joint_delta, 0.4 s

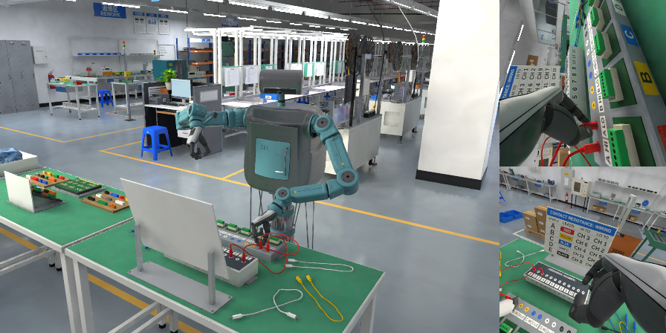R joints 91 42 -70 104 75 -74 74, 519 -102 384, -12 45 -88, 99 -2 -14, 11, tips 17 29 107, 18 65 108, 6 43 74. L joints 41 42 -76 105 -4 -51 26, 495 177 58, 48 35 -80, -66 75 -6, 0, tips 13 -37 124, 16 -56 126, 6 -45 63. Torso joints 381. Base. Camera 1754 977 832, -79 -54 -28, -56 83 1

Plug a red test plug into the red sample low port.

R501497500496500499499501t500499500i500500500m500501500 L496500493488498507506501t506468484i508534481 B500500500
